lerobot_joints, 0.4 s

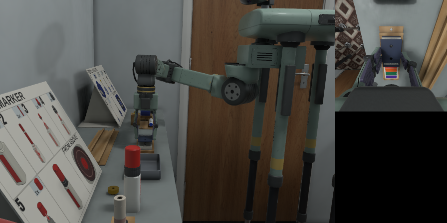R joints 42 96 -77 125 102 -97 -9, 581 139 63, 0 0 -100, 100 7 0, 49. Torso joints 574. Base. Camera 490 1203 359, 1 -98 -20, -100 -2 3
{"j1.pos": 41.8, "j2.pos": 96.3, "j3.pos": -77.4, "j4.pos": 125.3, "j5.pos": 102.4, "j6.pos": -96.8, "j7.pos": -8.8, "grip.pos": 41, "t1.pos": 574.3, "forward.pos": 0.0, "left.pos": 0.0, "turn_left.pos": 0.0}

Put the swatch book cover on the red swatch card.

{"j1.pos": 41.8, "j2.pos": 95.2, "j3.pos": -78.9, "j4.pos": 125.9, "j5.pos": 100.7, "j6.pos": -96.1, "j7.pos": -8.7, "grip.pos": 34, "t1.pos": 574.3, "forward.pos": -0.1, "left.pos": -0.1, "turn_left.pos": 0.0}
